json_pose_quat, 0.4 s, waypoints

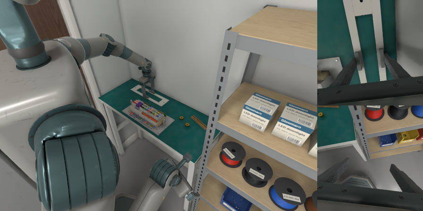R 373 -161 133, 46 12 -88, 3 -99 -12, 128. L 578 620 18, 0 0 -100, 94 33 0, 83. Base. Camera 122 -442 883, 34 67 -66, 87 -49 -5
{"right": {"position": [0.373, -0.161, 0.133], "rotation": [0.060, -0.969, 0.000, -0.239], "gripper": 0.128}, "left": {"position": [0.578, 0.620, 0.018], "rotation": [0.001, -0.577, -0.817, 0.000], "gripper": 0.083}, "base": [0.000, 0.000, 0.000]}

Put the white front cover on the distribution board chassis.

{"right": {"position": [0.372, -0.161, 0.133], "rotation": [0.061, -0.969, 0.000, -0.239]}, "left": {"position": [0.525, 0.525, 0.093], "gripper": 0.072}}
